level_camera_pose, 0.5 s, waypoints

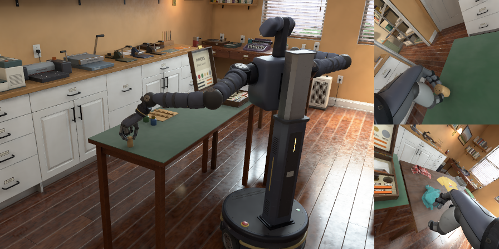R 680 527 2388, -4 98 17, -23 -18 96, 39, tips 15 20 124, 24 74 126, 7 74 125, -10 40 66, -21 39 59. L -269 679 1529, 0 100 0, 96 0 28, 20, tips 15 -27 124, 24 -62 125, 6 -62 125, -10 -41 57, -21 -40 52. Base. Camera 1510, 1 37 93, 100 -3 0
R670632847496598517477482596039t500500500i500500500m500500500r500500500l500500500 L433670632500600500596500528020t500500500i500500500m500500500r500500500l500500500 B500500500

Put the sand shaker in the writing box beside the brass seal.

Rl500500499 L433665633500600500596500527005t501488497i499507498m500504498r499498499l500499499
